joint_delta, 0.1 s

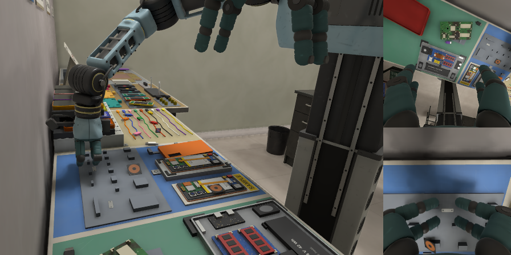R joints 62 62 -99 77 -99 51 -50, 460 -422 19, 6 -2 -100, -34 -94 0, 23, tips 19 -20 109, 19 20 109, -19 20 109, -19 -20 109. L joints 89 19 -76 94 -90 104 -16, 449 22 350, 0 0 -100, 0 -100 0, 112, tips 19 66 131, 19 -66 131, -19 -66 131, -19 66 131. Torso joints 810. Base. Camera 726 201 356, -68 -66 -32, -71 70 7

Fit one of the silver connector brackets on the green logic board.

R492491498487497488500501t500500500i500501500m500501500r500499500 B500500500
